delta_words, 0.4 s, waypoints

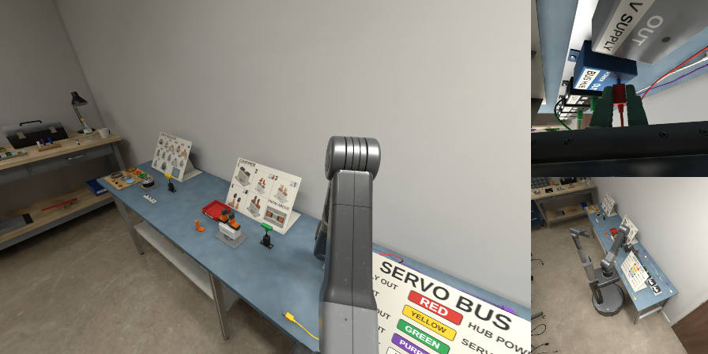R 380 684 502, 71 70 -7, 10 0 100, 15. Base. Camera 755, 0 50 87, 100 0 0

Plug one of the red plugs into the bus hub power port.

R down 7 cw 1 close 15
